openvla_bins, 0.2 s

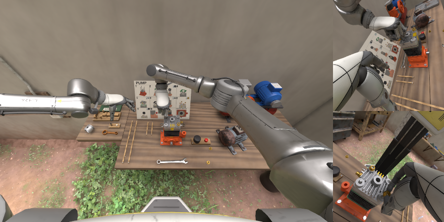R -7 15 709, 0 65 76, 4 76 -65, 3, tips 17 37 122, 19 65 124, 7 49 68, -11 46 60. L -233 17 649, 0 66 76, -79 47 -41, 104, tips 9 10 133, 25 -111 135, 7 -113 136, -11 -113 132. Base. Head 0 49. Camera 781, 0 -66 -75

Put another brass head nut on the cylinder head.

129 132 132 126 127 129 0 129 134 125 129 122 123 128 128 128 128 128 128 128 128 128 128 128 128 254 128 128 128 128 128 128 128 128 128 128 128 128 128 128 128 128 128
